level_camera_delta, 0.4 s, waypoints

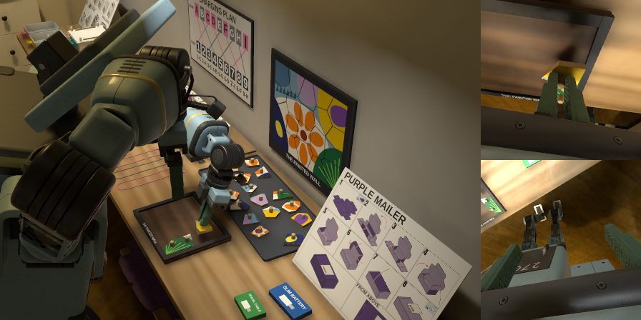R -125 579 849, 1 100 0, 22 0 -97, 110. L -109 1002 1238, -34 93 -13, 38 1 -92, 11. Base. Camera 1873, 0 54 84, 100 0 0

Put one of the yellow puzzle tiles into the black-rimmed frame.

R500500500 L489504486499486500496 B500500500
